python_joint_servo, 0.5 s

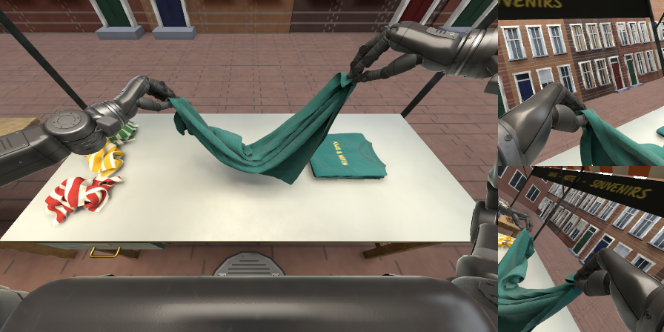R joints 42 56 0 118 93 -66 -5, 435 -233 1289, 43 45 -78, 54 57 62, 0, tips 14 40 125, 21 52 126, 4 54 127, -13 47 122, -27 49 109. L joints 84 80 -91 123 164 13 -55, 491 211 1196, 54 -61 -58, -70 6 -71, 0, tips 16 -37 125, 22 -51 126, 3 -50 125, -12 -47 122, -28 -49 109. Torso joints 382. Base. Head 0 54. Camera 65 0 1464, 59 0 -81, 0 -100 0
right.servo_j([0.736, 0.982, -0.005, 2.066, 1.621, -1.157, -0.079])
right.gripper.move(0.000)
right.move_thumb(0.014, 0.040, 0.125)
right.move_index(0.021, 0.052, 0.126)
right.move_middle(0.004, 0.054, 0.127)
right.move_ring(-0.013, 0.047, 0.122)
right.move_little(-0.027, 0.049, 0.109)
left.servo_j([1.472, 1.392, -1.581, 2.155, 2.861, 0.222, -0.954])
left.gripper.move(0.000)
left.move_thumb(0.016, -0.037, 0.125)
left.move_index(0.022, -0.051, 0.126)
left.move_middle(0.003, -0.050, 0.125)
left.move_ring(-0.012, -0.047, 0.122)
left.move_little(-0.028, -0.049, 0.109)
torso.move(0.382)
base.move(0.000, 0.000, 0.000)
head.move(-0.002, 0.942)

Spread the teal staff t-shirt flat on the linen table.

right.servo_j([0.516, 1.009, 0.054, 2.115, 1.623, -1.153, -0.177])
right.move_thumb(0.020, 0.074, 0.109)
right.move_index(0.019, 0.032, 0.117)
right.move_middle(0.005, 0.042, 0.121)
right.move_little(-0.027, 0.048, 0.109)
left.servo_j([2.235, 1.408, -2.214, 2.085, 2.885, 0.022, -1.001])
left.move_thumb(0.019, -0.071, 0.108)
left.move_index(0.019, -0.031, 0.117)
left.move_middle(0.005, -0.041, 0.120)
